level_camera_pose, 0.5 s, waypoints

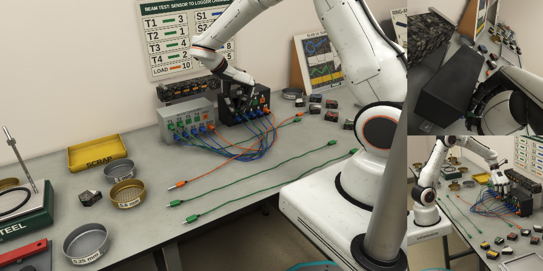R 94 444 1002, -1 100 3, 92 0 40, 9, tips 21 51 176, 33 81 178, 8 82 177, -15 61 79, -31 60 73. Base. Camera 539, -4 49 87, 100 9 0
R523611500499600503592500540009t500500500i500500500m500500500r500500500l500500500 B500500500

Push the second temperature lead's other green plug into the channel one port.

R522611502498600503594500534000t502528490i498486495m499488494l501500500
